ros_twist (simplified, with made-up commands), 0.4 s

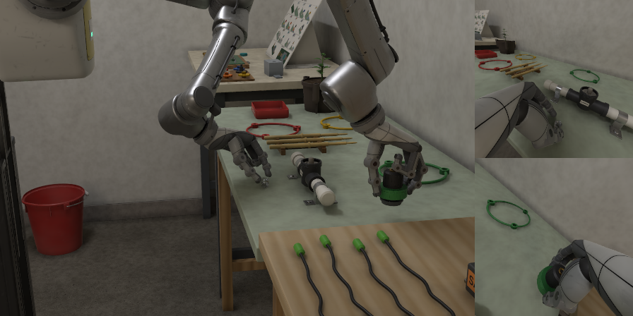R 681 -275 71, 0 0 -100, 100 3 0, 47, tips 13 19 134, 27 82 135, 7 82 135, -11 47 60. L 486 -15 30, 45 -47 -76, -72 -69 0, 14, tips 15 -30 134, 16 -72 135, 7 -47 77, -11 -44 70. Camera 150 -1342 500, 20 93 -30, 98 -21 -2

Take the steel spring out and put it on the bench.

right_twist: {linear: {x: 0.000, y: 0.000, z: 0.000}, angular: {x: 0.00, y: 0.00, z: 0.00}}
right_gripper: {position: 0.033}
right_thumb: {thumb_x: 0.000, thumb_y: 0.000, thumb_z: 0.000}
right_index: {index_x: 0.000, index_y: 0.000, index_z: 0.000}
right_middle: {middle_x: 0.000, middle_y: 0.000, middle_z: 0.000}
right_ring: {ring_x: 0.000, ring_y: 0.000, ring_z: 0.000}
left_twist: {linear: {x: -0.016, y: 0.015, z: 0.070}, angular: {x: 0.00, y: 0.00, z: 0.00}}
left_gripper: {position: 0.013}
left_thumb: {thumb_x: 0.000, thumb_y: 0.000, thumb_z: 0.000}
left_index: {index_x: 0.000, index_y: 0.000, index_z: 0.000}
left_middle: {middle_x: 0.000, middle_y: 0.000, middle_z: 0.000}
left_ring: {ring_x: 0.000, ring_y: 0.000, ring_z: 0.000}
